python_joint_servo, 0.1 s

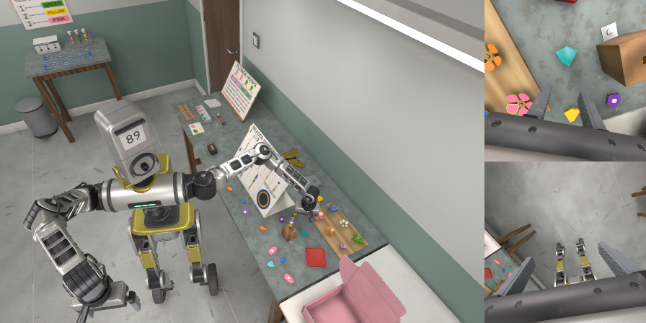R joints 136 -1 -123 48 -36 100 -140, 488 -32 466, 0 0 -100, 0 -100 0, 110. L joints 93 125 -120 77 -84 63 -66, 44 681 43, 0 -1 -100, -29 -96 1, 46. Torso joints 467. Base. Camera 775 267 1296, -68 10 -73, 14 99 0
right.servo_j([2.369, -0.009, -2.155, 0.846, -0.630, 1.754, -2.445])
right.gripper.move(0.110)
left.servo_j([1.620, 2.188, -2.099, 1.339, -1.473, 1.096, -1.158])
left.gripper.move(0.046)
torso.move(0.467)
base.move(0.000, 0.000, 0.000)

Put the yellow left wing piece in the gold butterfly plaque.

right.servo_j([2.368, -0.005, -2.156, 0.857, -0.631, 1.746, -2.442])
left.servo_j([1.581, 2.208, -2.114, 1.407, -1.576, 1.089, -1.129])
torso.move(0.470)
